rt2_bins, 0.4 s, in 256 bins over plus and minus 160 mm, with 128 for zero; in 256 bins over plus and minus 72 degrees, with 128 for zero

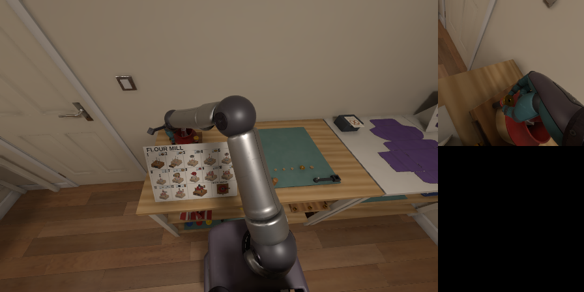R 604 371 158, -1 0 -100, 86 51 -1, 12, tips 15 29 125, 15 66 125, 6 45 69, -10 42 62, -22 41 56. Base. Camera 20 150 758, 65 -5 -76, -8 -100 0

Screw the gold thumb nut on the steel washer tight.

0 128 128 128 128 128 128 207 120 120 130 133 136 130 128 128 128 128 128 128 128 128 128 128 128 128
